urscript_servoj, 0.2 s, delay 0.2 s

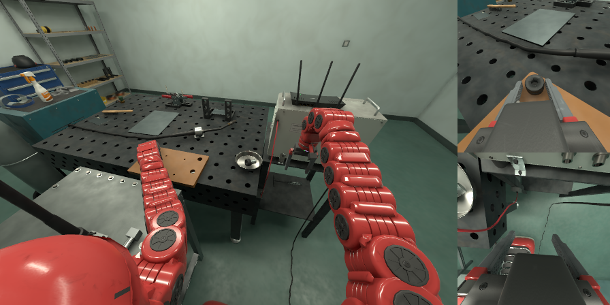R joints 18 34 -13 2 6 -36 9, 718 -159 107, 0 0 -100, 0 -100 0, 80. L joints 6 24 20 5 13 -14 -1, 746 649 46, 61 55 -57, 67 -74 0, 48. Torso joints 606. Camera 167 21 631, 73 19 -65, 25 -97 0
servoj([0.3225, 0.6012, -0.2227, 0.0324, 0.1084, -0.6358, 0.1491]) # right
rq_move(0) # right
servoj([0.1056, 0.4131, 0.3465, 0.0938, 0.2229, -0.2403, -0.0172]) # left
rq_move(101) # left
set_torso([0.606])

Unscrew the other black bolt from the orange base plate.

servoj([0.3308, 0.5998, -0.2279, 0.0346, 0.1089, -0.6370, 0.1520]) # right
servoj([0.6051, 0.4117, 0.1338, 0.1214, 0.6576, -0.3077, -0.6996]) # left
